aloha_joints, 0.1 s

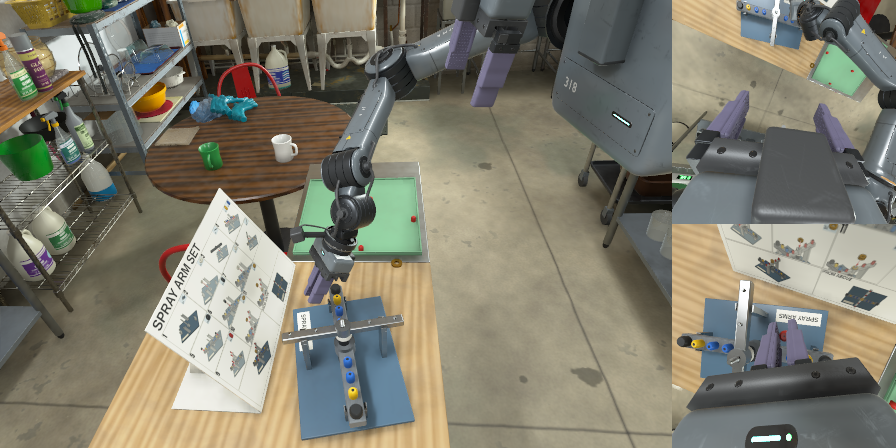R joints 65 24 -94 85 -45 -39 -62, 566 -45 998, 48 15 -86, 28 -96 -1, 14. L joints 150 25 -97 127 -62 43 -155, 306 25 1454, 15 -13 -98, 1 -99 13, 94. Torso joints 626. Base. Camera 538 587 1687, -4 -78 -63, -99 12 -8
[2.613, 0.434, -1.693, 2.209, -1.086, 0.750, -2.706, 1.00, 1.129, 0.415, -1.638, 1.489, -0.780, -0.685, -1.088, 0.15, 0.626, 0.000, 0.000, 0.000]

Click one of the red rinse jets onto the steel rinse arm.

[2.613, 0.436, -1.693, 2.209, -1.085, 0.749, -2.706, 1.00, 1.162, 0.284, -1.617, 1.316, -0.800, -0.611, -1.142, 0.00, 0.626, 0.000, 0.000, 0.000]
